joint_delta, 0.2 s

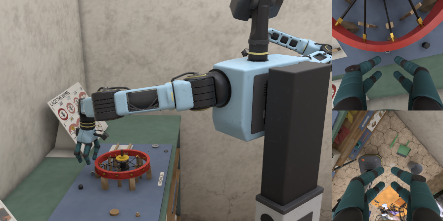R joints 112 88 -85 127 -72 111 -48, 332 -340 333, 0 0 -100, 1 -100 0, 13, tips 19 -14 131, 19 15 131, -19 15 131, -19 -14 131. L joints 79 56 -95 72 -97 71 142, 550 406 84, 8 6 -99, -56 83 0, 26, tips 19 21 131, 19 -21 131, -19 -21 131, -19 21 131. Torso joints 754. Base. Camera -688 904 683, 77 -56 -30, -59 -81 -2

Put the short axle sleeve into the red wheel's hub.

Rt500501500i500500500m500499500 L467481494470496460495501i500500500m500501500r500499500 B500500500
